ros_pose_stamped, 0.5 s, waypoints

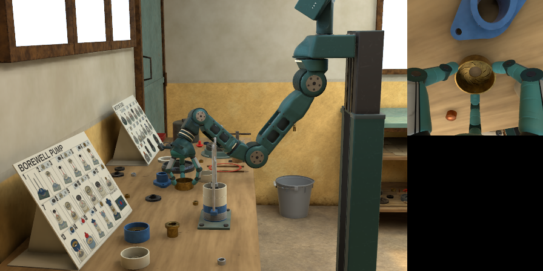R 550 126 31, 0 0 -100, -76 -65 0, 66, tips 0 -40 150, 35 20 150, -37 21 151. Base. Camera 330 1911 565, 8 -98 -20, -100 -8 -2
pose: {position: {x: 0.5499, y: 0.1260, z: 0.0311}, orientation: {x: -0.908, y: 0.418, z: -0.001, w: 0.000}}
gripper: {position: 0.0656}
thumb: {thumb_x: 0.0000, thumb_y: -0.0400, thumb_z: 0.1496}
index: {index_x: 0.0350, index_y: 0.0202, index_z: 0.1495}
middle: {middle_x: -0.0371, middle_y: 0.0214, middle_z: 0.1507}
base: {forward: 0.0000, left: 0.0000, turn_left: 0.000}

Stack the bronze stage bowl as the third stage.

pose: {position: {x: 0.5437, y: 0.1582, z: 0.0880}, orientation: {x: -0.941, y: 0.338, z: -0.001, w: 0.000}}
gripper: {position: 0.0509}
thumb: {thumb_x: 0.0000, thumb_y: -0.0205, thumb_z: 0.1436}
index: {index_x: 0.0097, index_y: 0.0056, index_z: 0.1405}
middle: {middle_x: -0.0080, middle_y: 0.0049, middle_z: 0.1388}
base: {forward: 0.0001, left: 0.0000, turn_left: 0.000}
